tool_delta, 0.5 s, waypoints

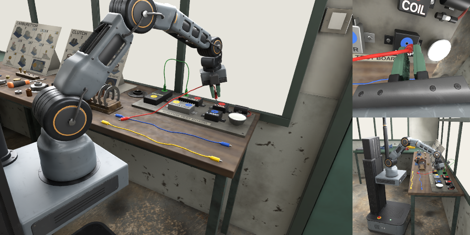R 180 309 900, 26 96 8, 96 -26 -3, 11. Base. Camera 425, 3 43 90, 100 -7 0

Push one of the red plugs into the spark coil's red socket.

R546528521509526534489 B500500500
